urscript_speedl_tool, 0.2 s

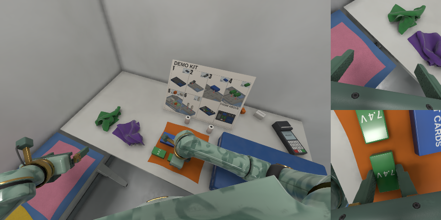R 49 626 198, -12 99 6, 40 -1 92, 36. L -355 471 171, -14 74 65, 98 1 19, 110. Base. Head -12 52. Camera 649, 0 78 62, 100 0 0

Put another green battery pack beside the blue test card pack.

speedl(in_tool([0.001, 0.000, 0.004, 0.00, 0.00, 0.00]), a=5) # right
rq_move(135) # right
speedl(in_tool([0.000, 0.000, 0.000, 0.00, 0.00, 0.00]), a=5) # left
rq_move(0) # left
set_base([0.000, 0.000, 0.00])
set_head([0.00, 0.00])
